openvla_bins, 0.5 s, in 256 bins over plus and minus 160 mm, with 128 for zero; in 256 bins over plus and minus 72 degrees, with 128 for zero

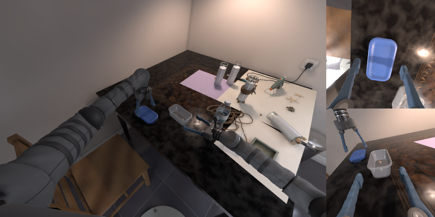R 182 89 791, -63 -28 72, 75 -47 47, 114. L -118 5 847, 0 71 70, 68 -51 52, 124. Camera 1429, 0 -71 -71

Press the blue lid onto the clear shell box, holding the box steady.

104 118 157 128 128 129 208 127 149 148 128 127 127 234
